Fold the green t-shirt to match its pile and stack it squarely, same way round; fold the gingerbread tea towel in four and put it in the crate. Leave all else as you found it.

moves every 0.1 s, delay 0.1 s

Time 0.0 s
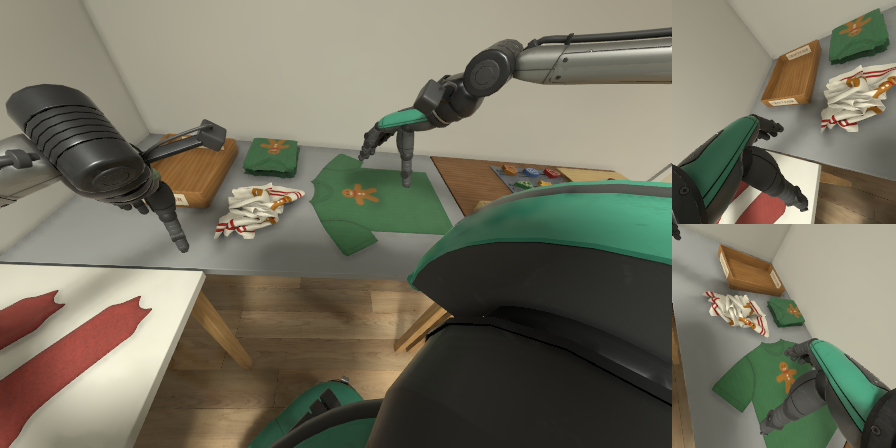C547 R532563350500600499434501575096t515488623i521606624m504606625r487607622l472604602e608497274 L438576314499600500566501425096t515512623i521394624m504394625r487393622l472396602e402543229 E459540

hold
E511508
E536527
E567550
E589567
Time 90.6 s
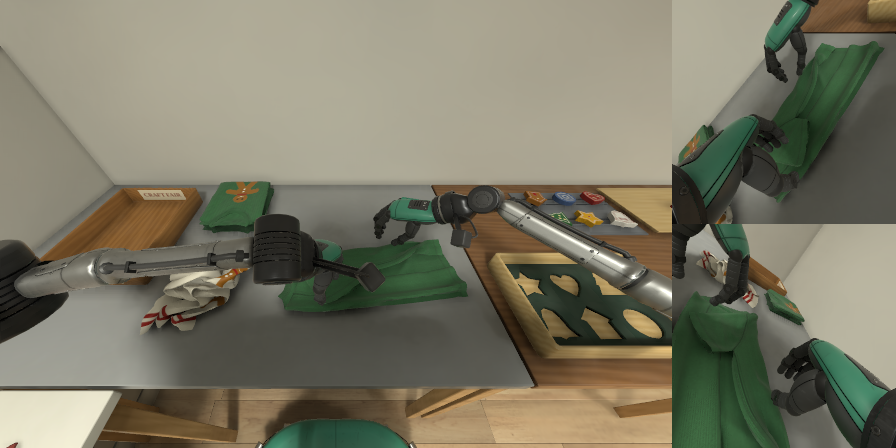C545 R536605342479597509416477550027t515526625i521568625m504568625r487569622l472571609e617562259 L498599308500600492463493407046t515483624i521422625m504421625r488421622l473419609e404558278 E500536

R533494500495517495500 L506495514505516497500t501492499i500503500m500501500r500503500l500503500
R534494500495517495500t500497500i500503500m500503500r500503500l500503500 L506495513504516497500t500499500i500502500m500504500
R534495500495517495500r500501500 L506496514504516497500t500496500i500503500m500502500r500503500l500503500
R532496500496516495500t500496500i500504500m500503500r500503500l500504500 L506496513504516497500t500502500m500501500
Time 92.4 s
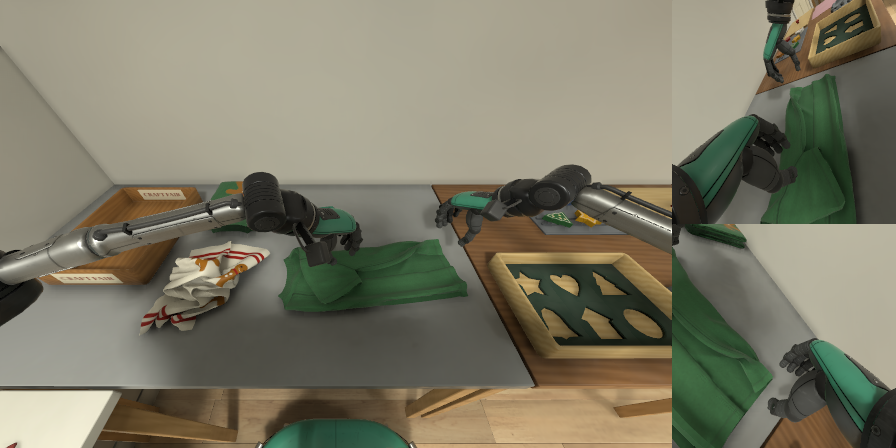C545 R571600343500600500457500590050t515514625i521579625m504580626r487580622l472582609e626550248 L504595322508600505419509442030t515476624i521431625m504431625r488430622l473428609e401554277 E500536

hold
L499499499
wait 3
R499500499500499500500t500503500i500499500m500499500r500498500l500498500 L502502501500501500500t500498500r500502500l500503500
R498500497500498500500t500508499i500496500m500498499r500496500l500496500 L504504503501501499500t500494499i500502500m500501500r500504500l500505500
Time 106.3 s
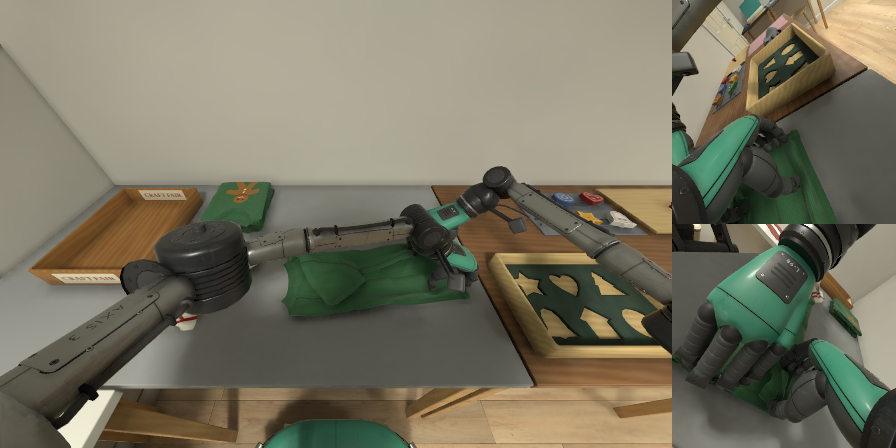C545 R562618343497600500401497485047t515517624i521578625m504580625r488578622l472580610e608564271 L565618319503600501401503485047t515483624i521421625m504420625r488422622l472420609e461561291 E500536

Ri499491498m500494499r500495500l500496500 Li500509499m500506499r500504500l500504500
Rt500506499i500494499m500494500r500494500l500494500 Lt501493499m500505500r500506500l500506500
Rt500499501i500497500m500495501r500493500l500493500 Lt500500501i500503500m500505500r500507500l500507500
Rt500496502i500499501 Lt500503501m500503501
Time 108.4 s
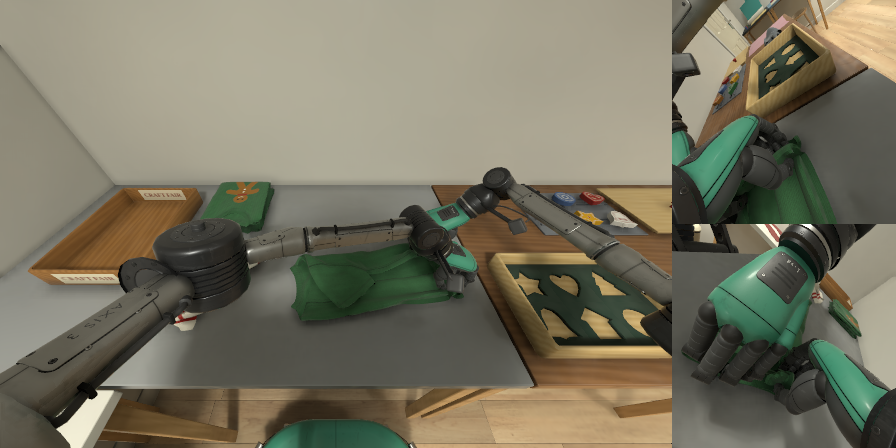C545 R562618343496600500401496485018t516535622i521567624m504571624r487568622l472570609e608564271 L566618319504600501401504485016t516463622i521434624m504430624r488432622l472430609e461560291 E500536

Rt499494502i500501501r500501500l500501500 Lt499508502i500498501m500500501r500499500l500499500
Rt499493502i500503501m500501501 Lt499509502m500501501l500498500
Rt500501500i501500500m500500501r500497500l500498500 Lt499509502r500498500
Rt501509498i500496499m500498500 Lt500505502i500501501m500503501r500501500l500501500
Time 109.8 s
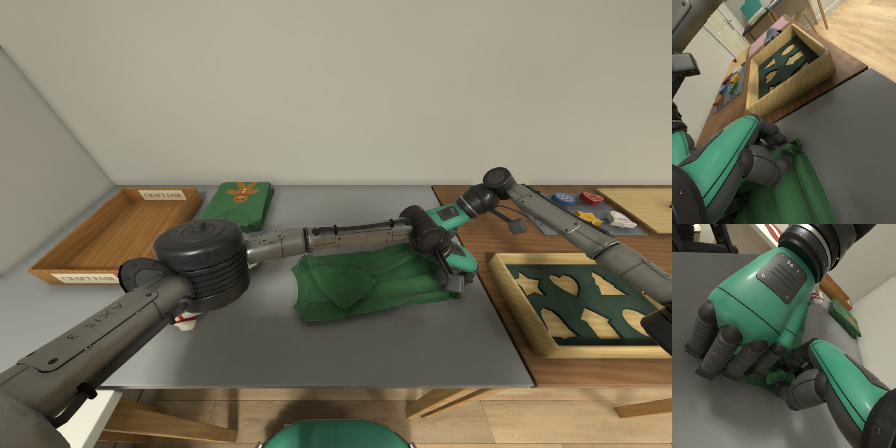C545 R562618343496600500401496485009t516540622i521563625m504565624r487562622l472564609e608564271 L566618319504600501401504485005t515457621i521438624m504436624r487439622l473437609e461560291 E500536

Lm500503500
Rt501512495m500496499 Li499507498l500501500
Rr500498499l500499500 Li499508498m500504499
Lr500502499
Lt502491496l500501500
Lt502490496i500508498
hold
Lm500504499
Ri499491497
Li499508497l500501500
Lr500502500
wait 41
R501501500500500499500 L499500500
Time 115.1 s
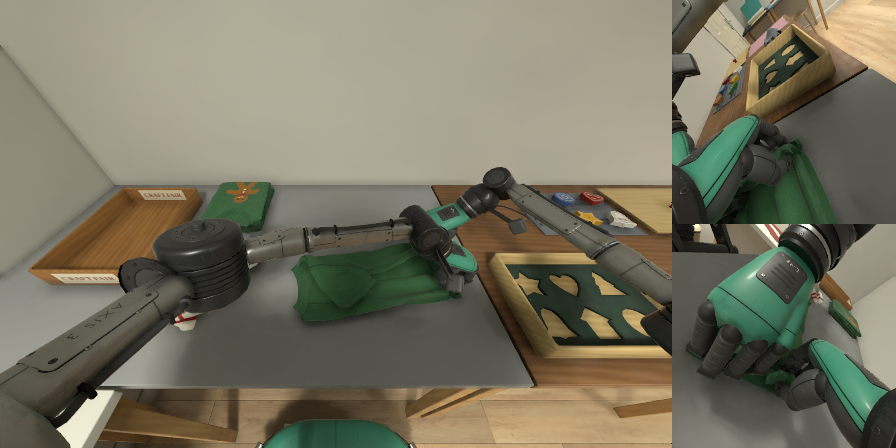C545 R562618343496600500401496485009t516540622i520563625m504565624r487561621l472562609e608564271 L566618319504600501401504485004t515457621i520439624m504438624r487441622l473440609e461560291 E500536

R500497500 L498496500500500500500
R498490499500500498500 L496490500500500499500
R496484499e504491502 L495484499
R494479499500499498500 L494479499500500499500i500509498
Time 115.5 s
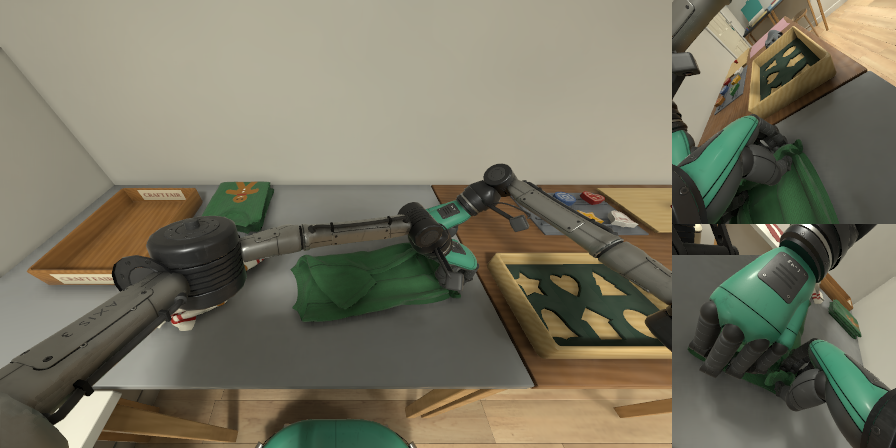C545 R561615342498600500401498485009t516540622i520562625m504564624r487561621l472562609e609562271 L564614318505600501401505485004t515457622i520439624m504438624r487441622l473440609e458559292 E500536

R493477498500499498500 L494477498500500498500t502489496
R493477498500500498500 L493478499500500498500
R493479499500500498500 L492479498500500498500m500504499
R491480499500500498500 L491480498500499498500t502488495i500509497r500501500l500501500
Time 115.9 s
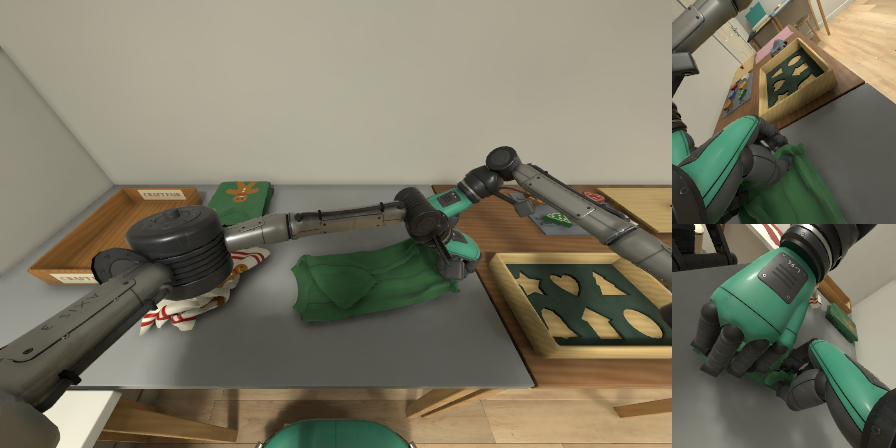C545 R558605342501600500401501484009t516540622i520562624m504564624r487561621l472562609e609559272 L561605318508600501401508485003t515457622i521439625m504438624r487441622l473440609e453556293 E500536

R488481498500500498500 L489481498500499498500r500502500
R486480497500500498500 L487481498500500497500i499510497e482492503
R484480497501499497500 L485481497500500497500
R483481497501499497500 L483481496500500497500m501504499
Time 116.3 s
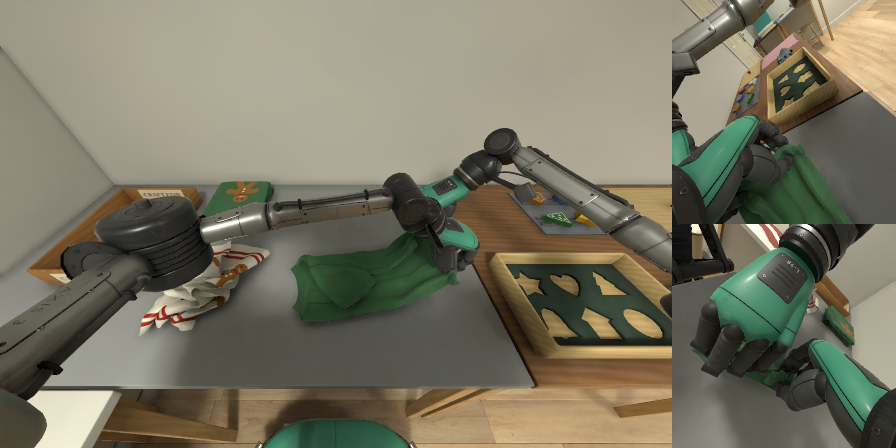C545 R553597341504600501401504484008t516540622i520562624m504564624r487561621l472562609e609556273 L557597317512599502402512484003t515457622i521439625m504439625r487443622l473441609e445553294 E500536

R482482497500499497500 L482482497501500497500
R481485496500500497500 L481485497501500497500t502487495
R480487496500500497500 L481487497500500497500l500501500
R481490497500500497500 L481490496500499497500m500504498
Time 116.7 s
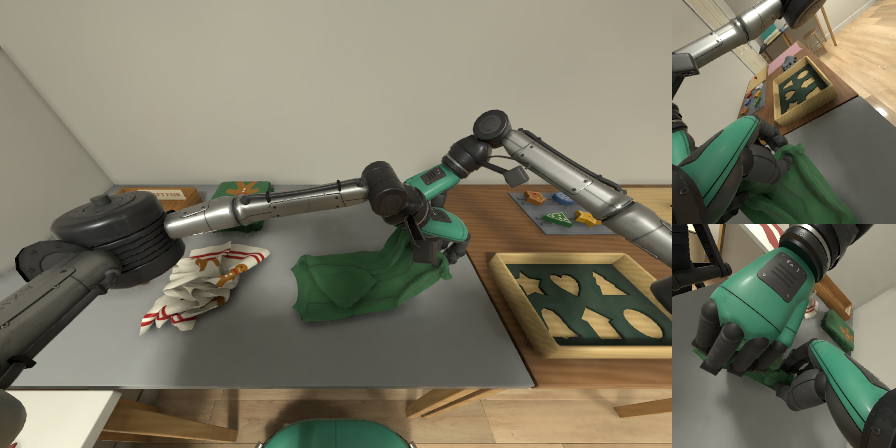C545 R545591340509600501402509484008t516540622i520562624m504564624r487561621l472562609e606555277 L549590315516599503403517484003t515457622i520439625m504439625r487443622l473441609e436552294 E500536

R481491497501499497500 L481492496500499497500
R480493496 L480493497500500497500
R479493496500500498500e492495508 L479493497500500497500
R478494496500500497500 L479494496500500497500
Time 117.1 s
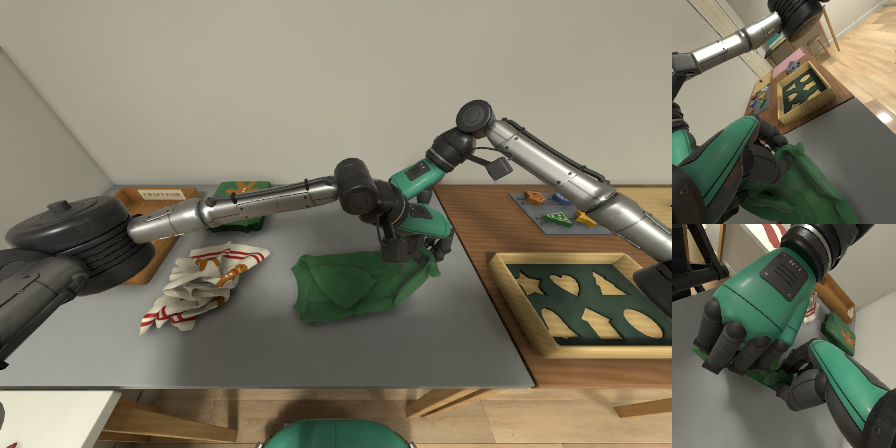C545 R537587338512599502402512483008t516540622i520562624m504564624r487561621l472562609e603554280 L541587314521598504404521483003t515457622i520439625m504439625r487443622l472442609e426553291 E500536

R477494496501500497500 L479495496500500497500
R477496496501499497500 L479497496500500498500
R479497497500499497500 L479498496500500497500
R479500497500500497500 L479500496500500497500e477500489
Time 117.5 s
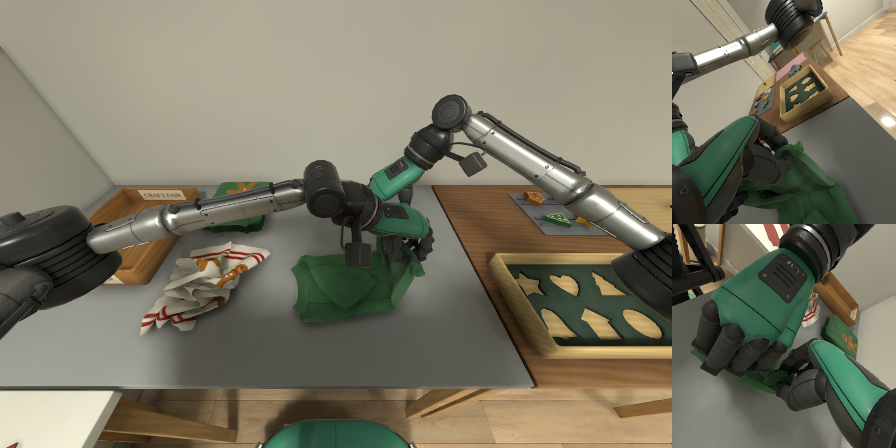C545 R528586337517599503403517482008t516540622i520562624m504564624r487561621l472562609e598553284 L532586312525597505405526483003t515457622i520439625m504439625r487443622l472442609e416554287 E500536

R479502496501500497500 L479502496500499497500i500511496
R478504496501499497500 L479503496501499496500
R479505496501499496500 L479506496501500496500
R478507496500500496500 L479507496500500496500
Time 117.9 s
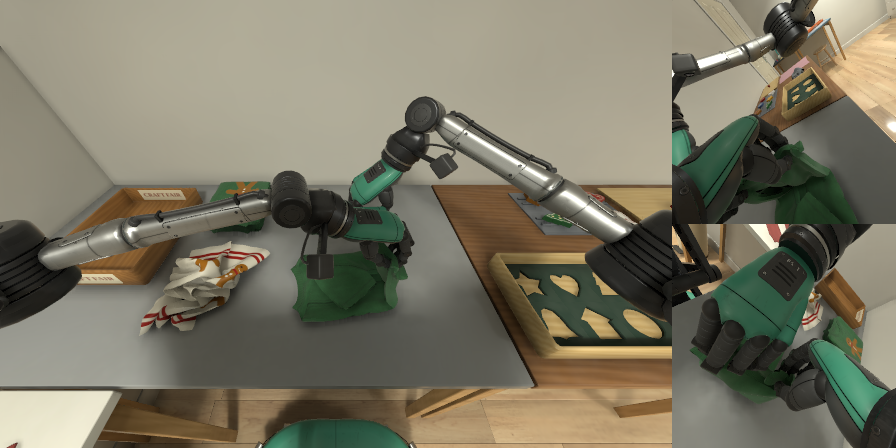C545 R519587335522598504404522482008t516540622i520562624m504564624r487561621l472562609e592553287 L523587311530595506406531483003t515457622i521439625m504439625r487443622l472442609e406555281 E500536

R479508497501500497500 L480508497500499496500
R480508497501500497500 L481509497500499496500
R482509497501499496500 L482510497500500496500
R482511496501499496500 L482511497501500497500
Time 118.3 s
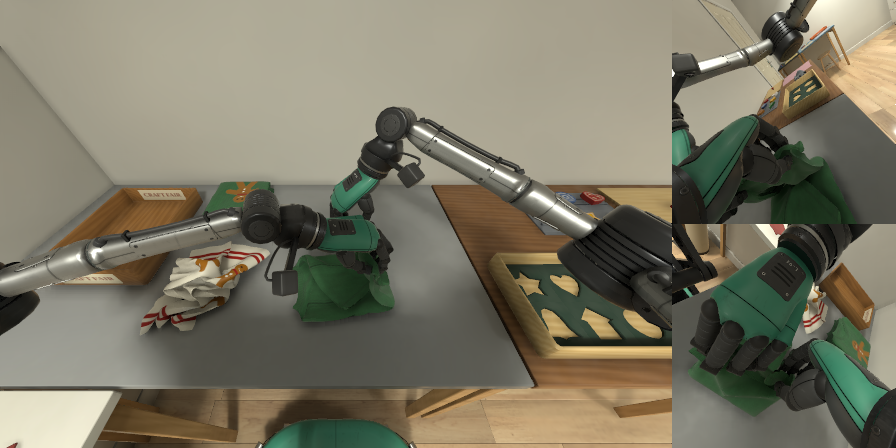C545 R511591334527596505406527482008t516540622i520562624m504564624r487561621l472562609e586554290 L516591309536593507409536482003t515457622i521439625m504439625r487443622l472442609e398557273 E500536

R481513496501500497500 L482513497501500497500
R481515497500500497500 L482515496500500496500
R483516497500499497500i500492498e486501505 L483516497500499496500
R486514498501499497500 L487513498501499497500
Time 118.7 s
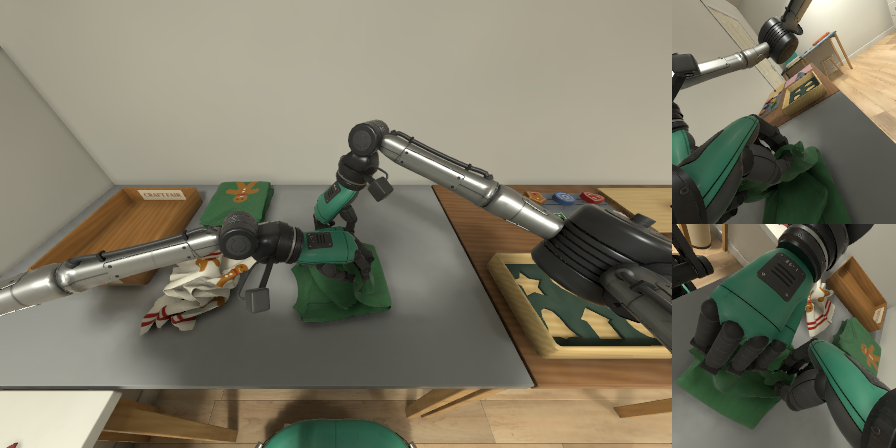C545 R504597333532595506407532481008t516540622i520562624m504564624r487561621l472562609e579555292 L508597308540591508411541482003t515457622i521439625m504439625r487443622l472442609e392559265 E500536

R491509499 L491509499e493499492
R496504499 L496505499500500499500e496497496
hold
hold
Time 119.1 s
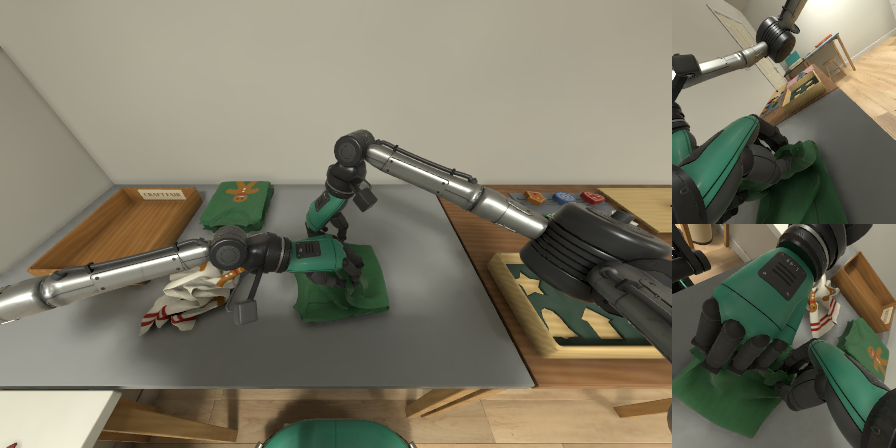C545 R501599332533594507408534481008t516540622i521562625m504564624r487561621l472562609e577555293 L506599307542590509412543482003t515457622i521439625m504439625r487443622l472442609e390559263 E500536

hold
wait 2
R499501500 L499500500
R498502499 L498502499
R496505499500500499500 L496505499
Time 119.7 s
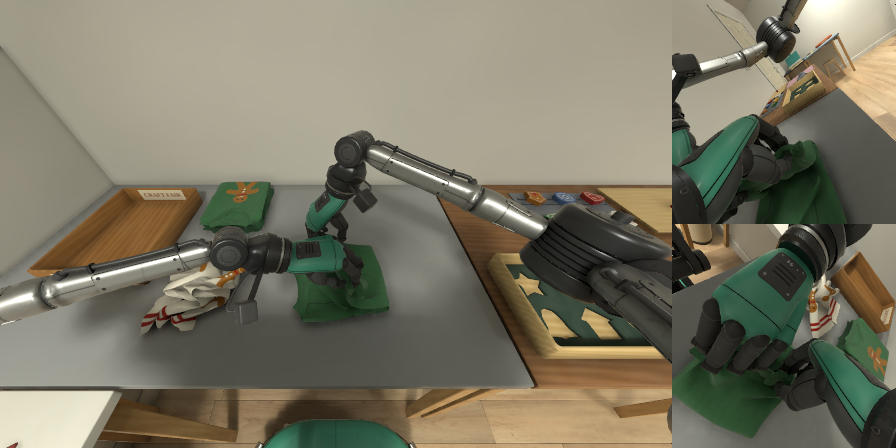C545 R501600332533594507408533481008t516540622i521562625m504564624r487561621l472562609e577555293 L506600307542590509412543482003t515457622i521439625m504439625r487443622l472442609e390559262 E500536

R495507499 L495507498500500499500
R494509499500501499500 L494509498
R493510498500501499500 L493510498500501498500
R492511498 L493511498
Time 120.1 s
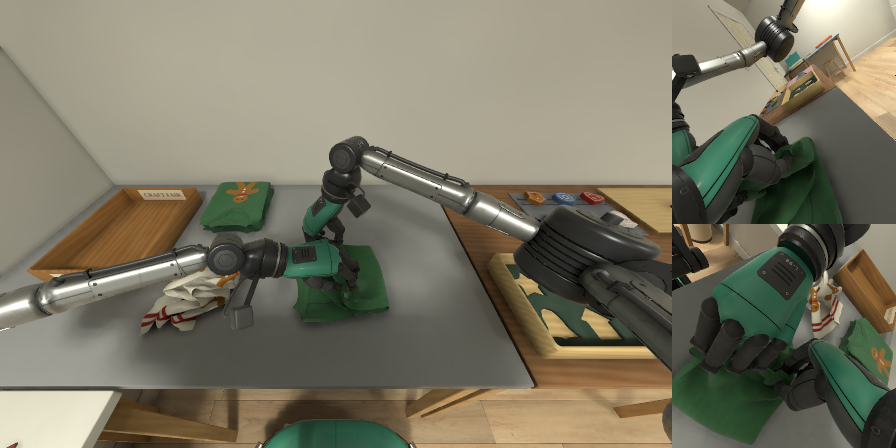C545 R499603332534594506408535482008t516540622i521562625m504564624r487561621l472562609e575556293 L504603307543590509412544482003t515457622i521439625m504439625r487443622l472442609e389560260 E500536

R492511498501500499500 L492512498
R493511499501500498500 L492511497501500499500
R493511499 L493510497501500498500
R493510499500501499500 L494509498
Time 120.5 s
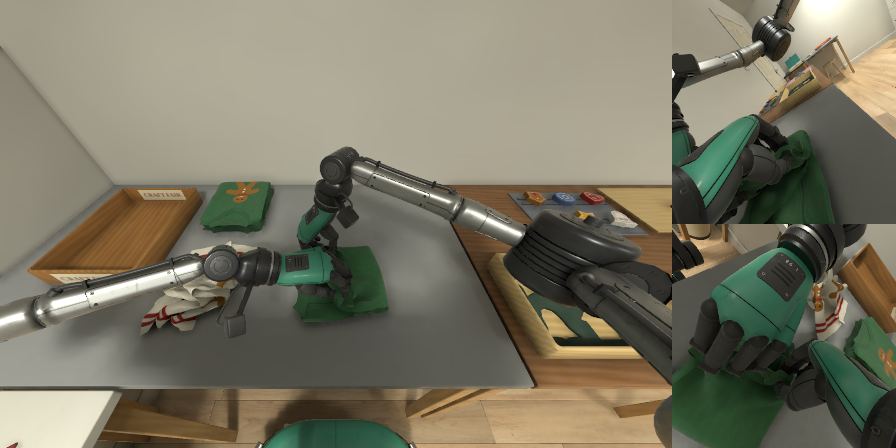C545 R496608331536593507409537482008t516540622i521562625m504564624r487561621l472562609e572558293 L500608306545589509413546483003t515457622i521439625m504439625r487443622l472442609e387562256 E500536

R495508499 L495508499
R496506499 L496506499
R498504499 L497504498500500499500
L499502499
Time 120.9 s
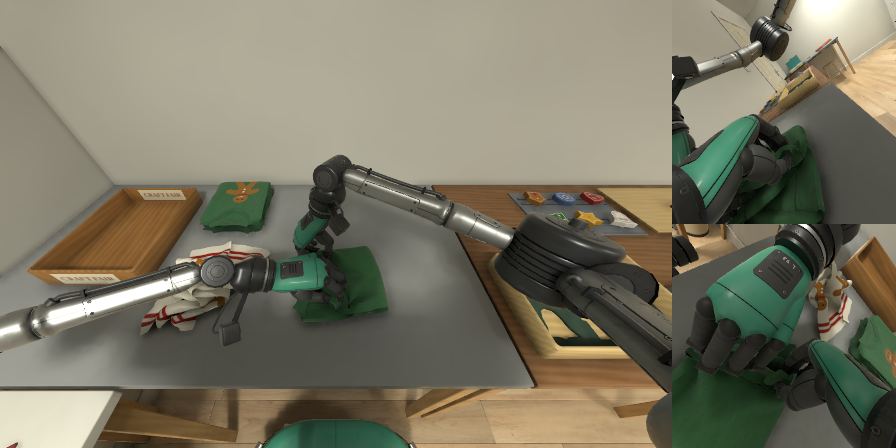C545 R494611331537593507409537483008t516540622i521562625m504564624r487561621l472562609e570559293 L498611305546589509413546483003t515457622i521439625m504439625r487443622l472442609e387563254 E500536

R500500500
hold
hold
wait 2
L500499500500500501500i499510497
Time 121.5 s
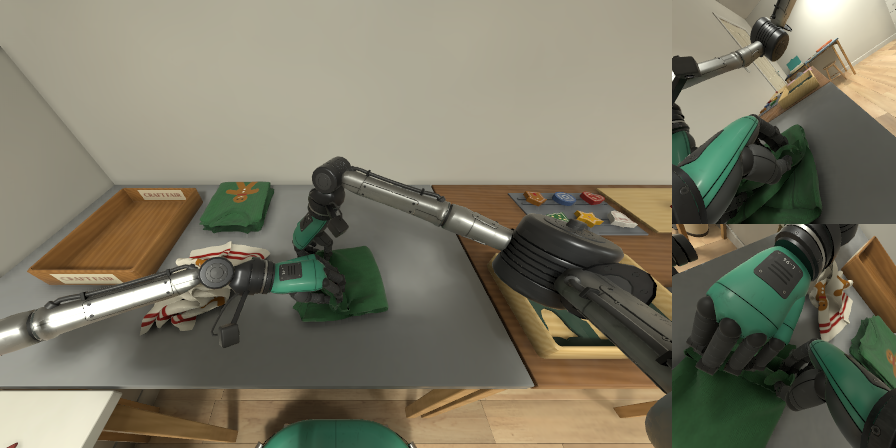C545 R494611331537593507409537483008t516540622i521562625m504564624r487561621l472562609e570559293 L498611305546588509413547483003t515457622i521439625m504439625r487443622l472442609e387563254 E500536

R500499500500500501500t501511496i500493498 L500499500500500502500t501489496i499509497m500504499
R500499500500500502500t500508498i500494499m500498500 L500499499499501503500t501495498i500507498m500503499r500500499l500498500
R500499500500500503500t500506498i500495499m500499500r500499500 L500499499499501505500t500504501i500503499m500501500r500497500l500495500
R500499500499500503500t500502499i500497499r500501500l500501500 L501499500499500506500t500515502i500495500m500495500r500491500l500492500
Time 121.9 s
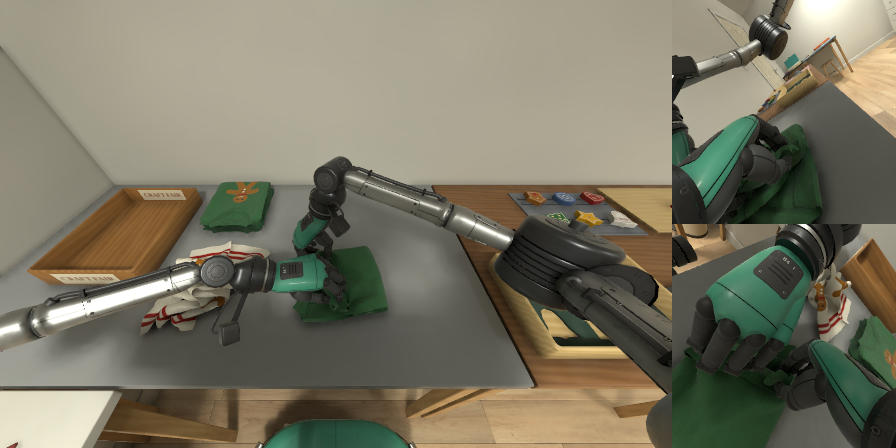C545 R494611331534594507408535483009t516539623i521562625m504564625r487561621l472562609e571560293 L498611305542590508411543484005t515459623i521439625m504439625r487441622l472440609e387562256 E500536

R501499500499500504500t500496501i500501500m500500501r500503500l500504500 L501499500499500507500t500511502i500498500m500499500r500496500l500495500
R501498500499500505500t499486502i500508501m500506501r500510500l500510500 L501499499499500507500t500514501i500493500m500494500r500493500l500493500
R501498500499500505500t499490501i500504500m500502500r500504500l500505500 L501498500499500508500t500504500i500498500m500498500r500498500l500497500e503491511
R500498500499500505500t499486501i500507500m500506500r500507500l501507500 L501497500499500507500t500507500i500493500m500493500r500493500l500493500
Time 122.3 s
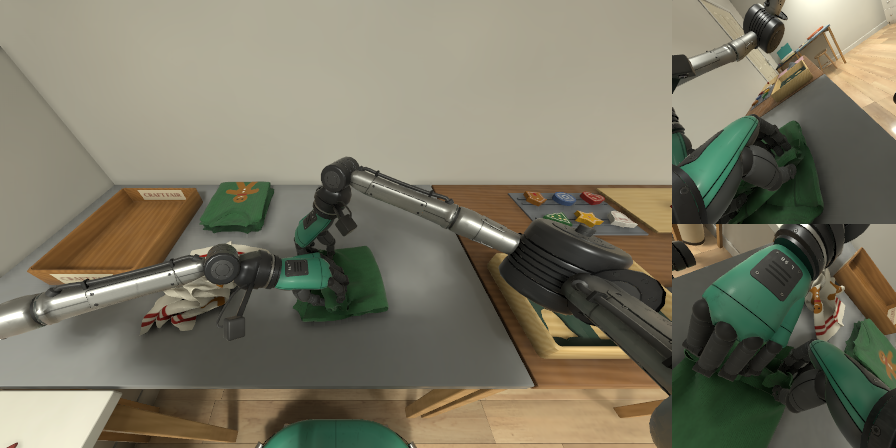C545 R494611331528596505406529482025t515528624i521567625m504568625r487568621l472570609e573561292 L498611305533594506407534483025t515474624i521434625m504434625r487434622l472432609e388559259 E500536

R501498500499500505500t500497500i500501500m500501500r500501500l501501500 L500497500499500507500t500501500i500498500m500498500r500498500l500498500
R501498500500500505500t500494500i500506500m500505500r500506500l500506500 L499498500499500506500t500506500i500493500m500493500r500493500l500493500
R501497500500500505500t500492500i500509500m500509500r500510500l500510500 L500497500499500505500t500510500i500490500m500490500r500490500l500490500
R501495500499500504500t500491500i500509500m500509500 L500495500499500504500
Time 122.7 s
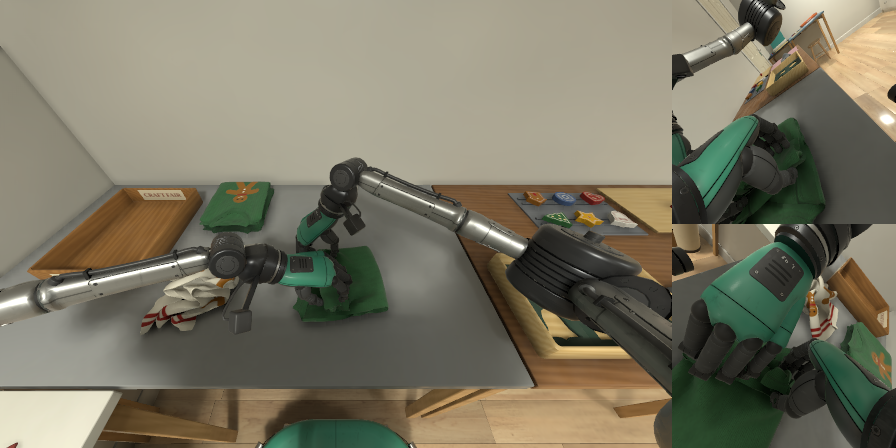C545 R494610331521598504404522482039t515520625i521574625m504574625r487574622l472577610e576562291 L498610305525597505405525482039t515480624i521426625m504426625r487426622l472424610e389557262 E500536

R501492500499500504500 L500493500499499504500
R502487500499500503500 L499489500500499503500l500498500
R502484501499500503500 L498486499500499503500
R502482501500500504500 L498484499500499503500
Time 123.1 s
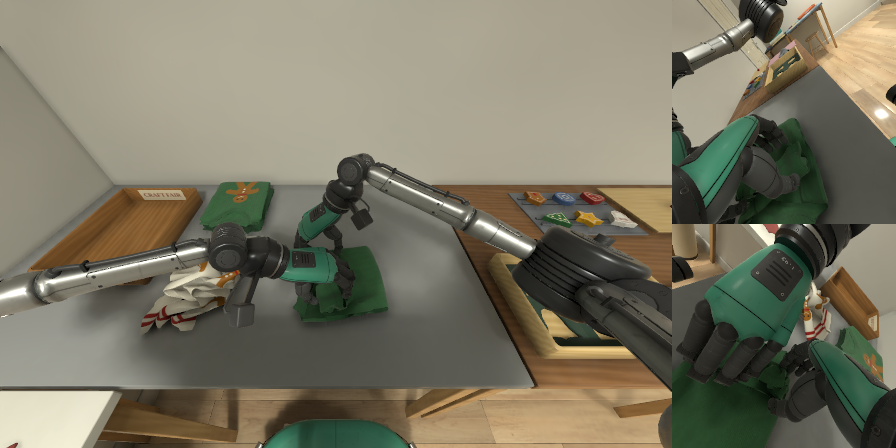C545 R494605331516599503403517482050t515514624i521579625m504579625r487579621l473582609e578562290 L497606305520598504404521481049t515485624i521421625m504421625r487421622l472418609e389555264 E500536

R503483500500500504500 L497484499499499502500
R504485500499500503500 L497485499499499502500
R504488501499500503500t500502500i500499500m500499500r500499500l500499500 L497488499500498502500t500499500r500501500l500502500
R507493500499500504500 L495491500500498501500i500501500m500501500
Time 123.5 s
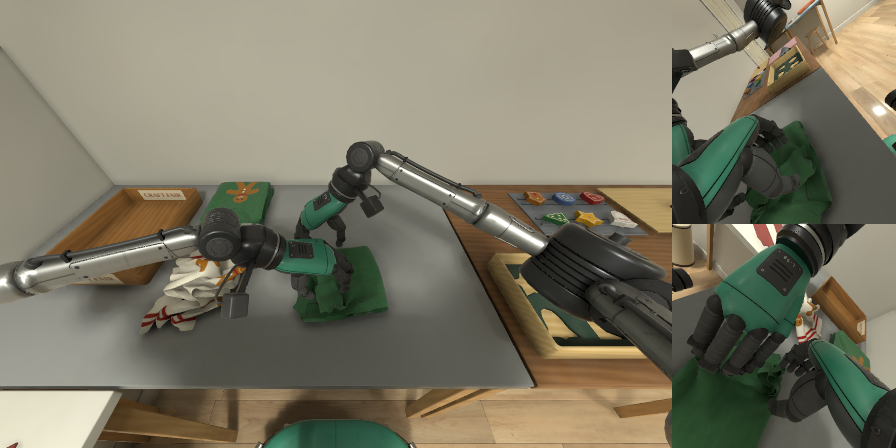C545 R495599331511599502402511482050t515514624i521579625m504579625r487579621l473581609e580561290 L496600305517598504404517478049t515485624i521421625m504421625r487421622l472418609e389553264 E500536

R512496499499500504500t500503500i500498500m500497500r500498500l500498500e514500495 L491493501499498501500t500497500i500503500m500503500r500502500
R519498499499500504500t501506500i500498500m500499500l500498500e520500492 L486495503499498501500t500495500m500501500l500501500
R525498499500501504500t500502500i500498500m500498500r500498500 L483495504500497501500t500498500m500502500r500503500
R531498499499501505500t500503500i500498500r500498500l500498500 L479495504500496501500t500497500i500502500l500502500
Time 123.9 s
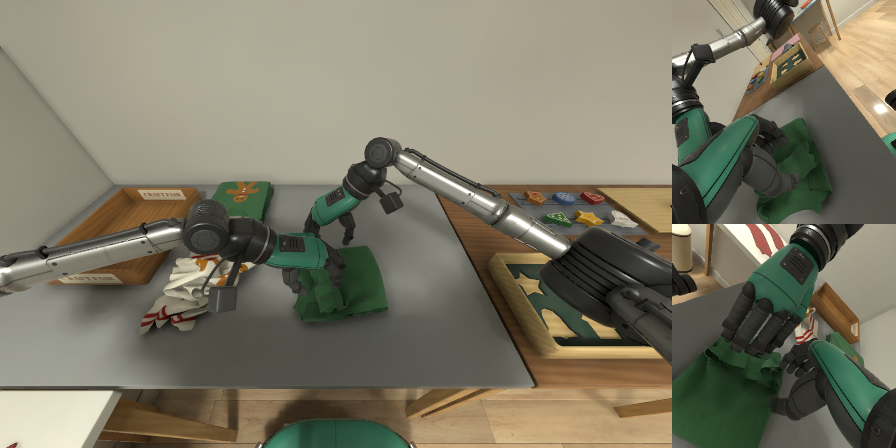C545 R502598331505600501402505482043t515519625i521577625m504577625r487577621l473579609e588561287 L491597306516599504405516475043t515482624i521424625m504423625r487423622l472420609e386550260 E500536

R535498498499501505500t500508498i500495499m500496499r500497500l500497500 L477495504500496501500t501492499i500505500m500503500r500503500l500504500
R538499498499501505500t500501500i500499500m500499500 L475496505499497501500t500501500i500501500m500500501
R539499498499501504500t500506499i500496500m500498500r500497500l500497500 L474496505499497501500t500495500i500503500m500502500r500503500l500503500
R538499498499501504500t500498501i500499501 L475496506500497501500t499501500i500501500m500502500
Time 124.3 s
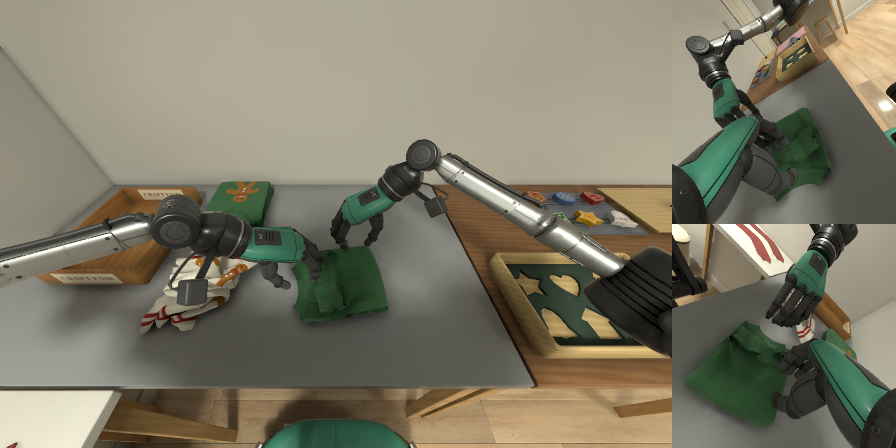C545 R517597330498600500401498484036t515523624i521574625m504574625r487574621l472576609e599562279 L480595308514599504406515470038t515479624i521427625m504425626r487426622l472424609e381547253 E500536

R535499498499500504500t500502500i500498500r500497500l500497500 L477497505500497501500t500497500i500502500r500502500l500502500
R532499498499500503500t501508498i500495499m500497499 L479498505500497500500t501492498i500506499m500503499
R527499499499501502500t500501500i500497500m500496500r500497500l500497500e516494487 L482498504500497500500t500498500i500503500m500504500r500502500l500503500
R519499499t500502500i500497500m500499500 L487498503t500497500i500502500m500502500
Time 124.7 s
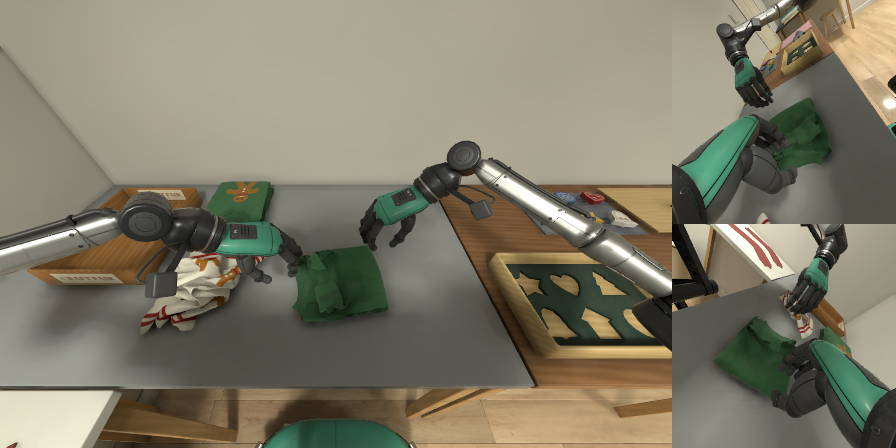C545 R531597330492600499401492485027t516528623i521569625m504571625r487571621l472573609e608561272 L471594310514599505407515466027t516473623i521432625m504429625r487428622l472427609e378544246 E500536

R513499500500500501500t499496501i500501500m500500501l500499500 L492499502t499503501i500499500
Rt500501500i500498500m500499500 L496499502m500501500
R502500500t500498500i500501500m500498500
L500500500
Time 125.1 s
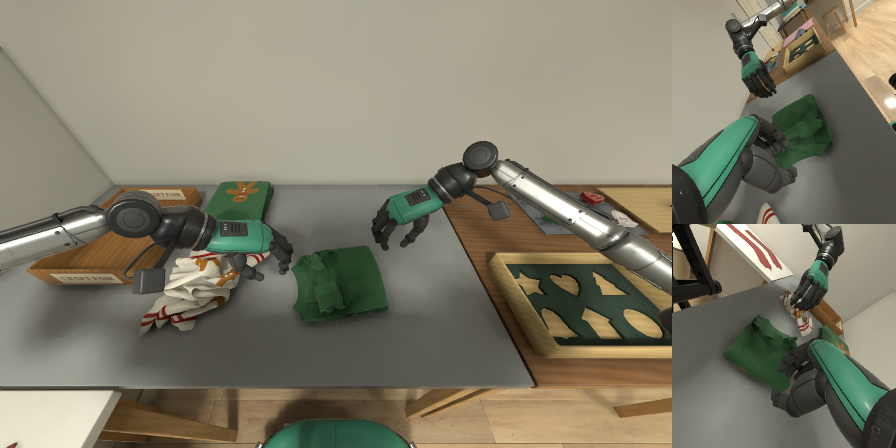C545 R534597330491600499402491485028t515526624i521569625m504570625r487570621l472572609e610561270 L469594310513599505407514465029t515475624i521431625m504430625r487430622l472428609e378544245 E500536

hold
Rt500501500i500499500m500498500r500498500l500498500 Lt500502500i500498500m500498500r500499500l501498500
R499501501500501501500t500503500i500498500m500499500 L502499500500500501500
R498502501500501503500t500500501m500499500l500498500 L505500501499500502500t500504500i500497500m500497500r500497500l500497500
R496503502499501505500t500501500r500498500l500498500 L510500501499501504500
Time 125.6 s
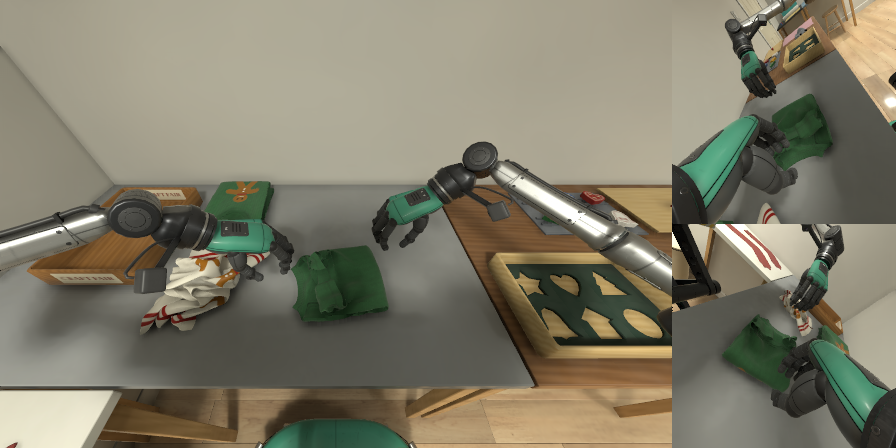C545 R533597330490599499402490485026t515527624i521568625m504568625r487568621l472570609e610561270 L470594310512599505407513465034t515478624i521429625m504428625r487428622l473426609e378544247 E500536

R494505504499502507500t500507498i500496499m500497499r500497500l500497500 L514501502499502506500t500503500i500497500m500498500r500497500l500497500e509502521
R492507505499503509500t500504500i500496500m500496500r500497500l500497500 L518500503498503507500t500503500i500497500m500498500r500497500l500497500
R492508505500503510500t500503500i500499500m500499500r500496500l500496500 L521500504498503508500m500497500l500497500
R491509505499503511500t500497501m500500501r500498500 L523501504498503509500t500503500i500497500m500497500r500497500l500497500
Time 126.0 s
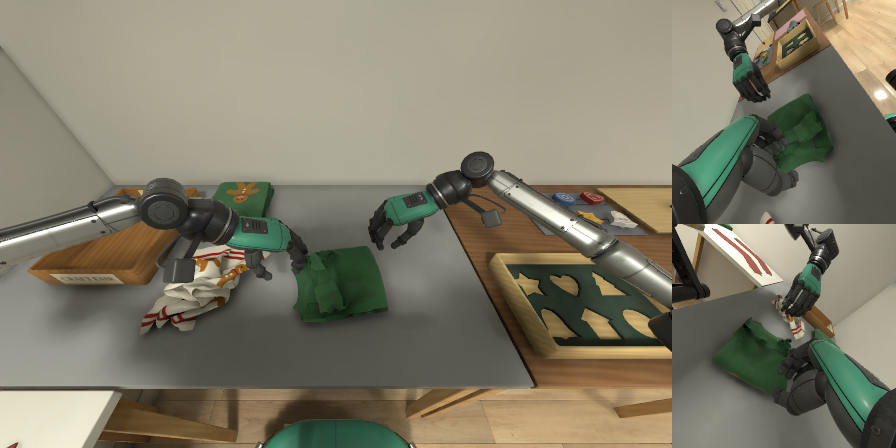C545 R530600332478598498403478489019t515531624i521564625m504565625r487564621l472566609e609565269 L476595312503600501405503468041t515481624i521425625m504425625r487425622l472422609e383546257 E500536

R490509505499503512500t500502500i500496500m500496500r500497500l500497500 L525501504498503509500m500497500
R490510506499503512500i500496500 L525501505498503509500t500503500i500497500m500497500r500497500l500497500
R491511505500503511500t500503500i500496500m500495500r500496500l500497500 L526502504498504509500
R492511505500502509500t500503500i500497500m500496500 L525502504498504509500t500504500i500497500m500497500r500497500l500497500
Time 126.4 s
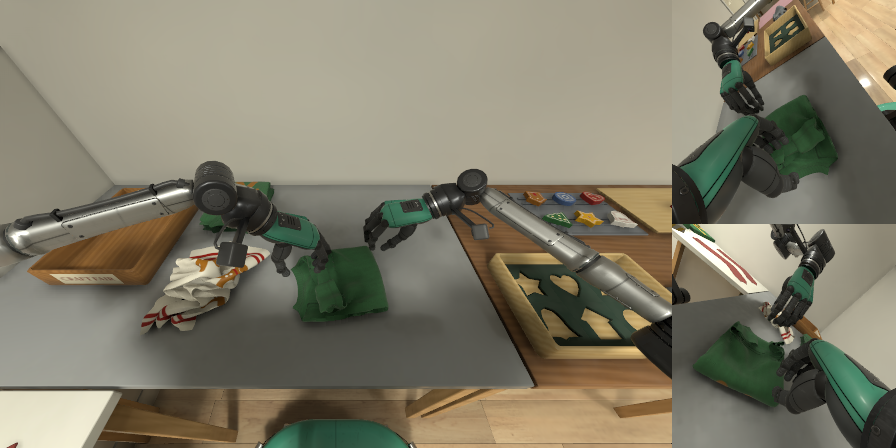C545 R525604334462592498408462494014t515532624i521561625m504561625r487561621l472563609e606570268 L486596314490599498404489473047t514484624i521422625m504422625r487421622l472419610e394548272 E500536

R492510504500502508500i500496500m500496500r500496500l500496500 L524502504498503508500
R493509503499502506500t500503500r500498500 L522502503498503507500t501504500i500496500m500497500r500496500l500497500
R495509501499501504500t500501500i500499500m500501500 L520502502498502506500t501502500i500498500r500498500
R497508500t500504499i500498500m500499500 L516502502499502504500t500504500i500496500m500496500r500496500l500497500e519496514
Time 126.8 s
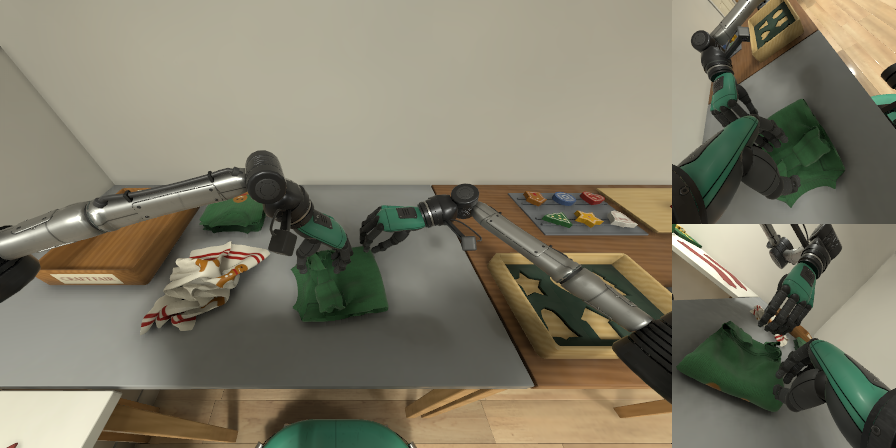C545 R522608335454589497411454496008t515535624i521557625m504558625r487558621l472559609e604574267 L495597315479598495405478478054t515488624i521418625m504418625r487418622l472416610e405548282 E500536

R498508500t500500501i500499500 L512503501500501503500m500497500
R498508500t500502500m500499500 L509504500t500502500
R498509500t501510497i500495498m500497499r500495500l500497500 L506507499500500500500
R499510500t500501500i500501500m500500501r500499500l501500500 L505509500
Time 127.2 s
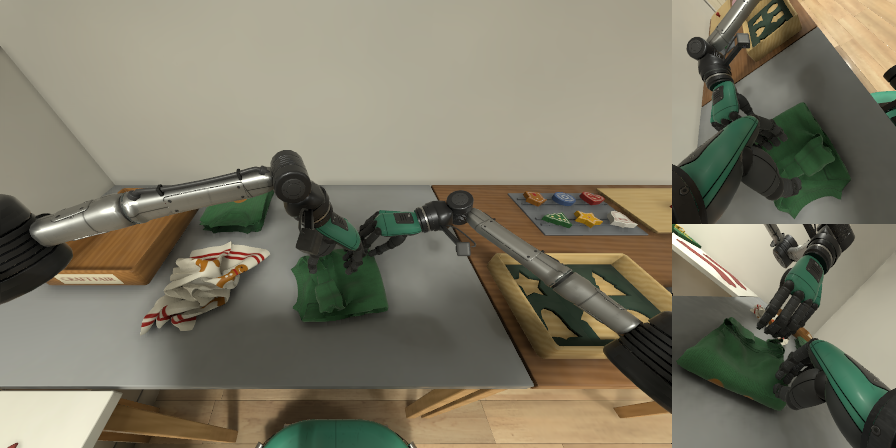C545 R521612335453588497412453496002t516539623i521555625m504556625r487557622l472558609e602576267 L499599316476597495405475479060t515491624i521416625m504416625r487415622l472414610e410548285 E500536

R499510500i500502501m500501500r500501500 L504510500
R499509500m500501500 L504510500
R499508499l500501500 L502511500
R499507499t499498501 L501511500
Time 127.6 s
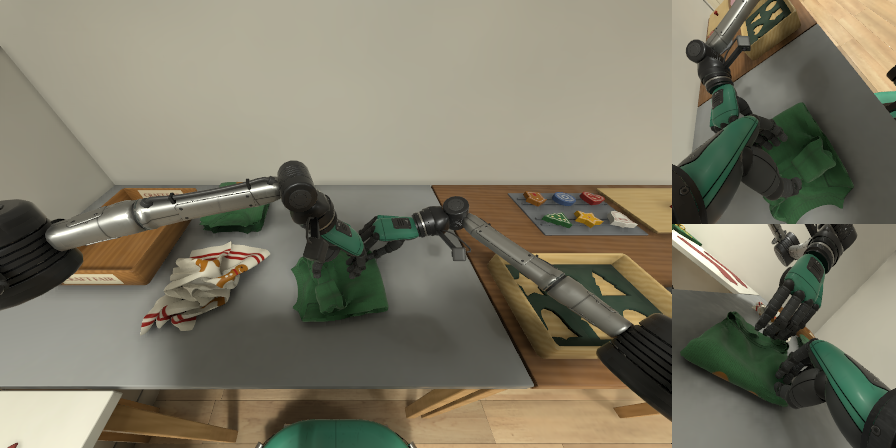C545 R521616335453588497412453496004t515538624i521557626m504557625r487557622l473559609e601577267 L501603316476597495405476479060t515491624i521416625m504416625r487415622l472414610e411550285 E500536

R499506500 L500511500
R500505500t500497501 L500511500
R500505500t500496501 L500511500
Rt500494501 L500510500
